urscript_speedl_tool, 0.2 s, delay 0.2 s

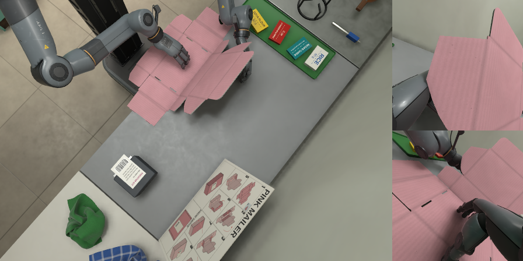R -86 993 467, 1 100 -1, 88 -1 -48, 96, tips 17 -13 122, 29 106 123, 6 104 125, -18 107 121. L 151 957 379, -60 39 -70, -76 1 65, 96, tips 17 12 122, 29 -106 124, 6 -106 125, -18 -106 121. Base. Camera 1011, 1 99 13, 100 -1 0

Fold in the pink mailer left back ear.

speedl(in_tool([-0.052, 0.017, -0.021, -0.02, -0.09, -0.71]), a=5) # right
rq_move(1) # right
set_thumb([0.001, 0.006, 0.001]) # right
set_index([0.000, 0.000, 0.000]) # right
set_middle([0.000, 0.041, -0.007]) # right
set_ring([0.000, -0.005, 0.000]) # right
speedl(in_tool([-0.023, 0.006, -0.054, 0.08, -0.16, -0.01]), a=5) # left
rq_move(14) # left
set_thumb([0.000, 0.043, -0.008]) # left
set_index([0.003, -0.003, -0.005]) # left
set_middle([0.000, 0.006, -0.005]) # left
set_ring([0.002, 0.012, 0.000]) # left
set_base([0.000, 0.000, 0.00])
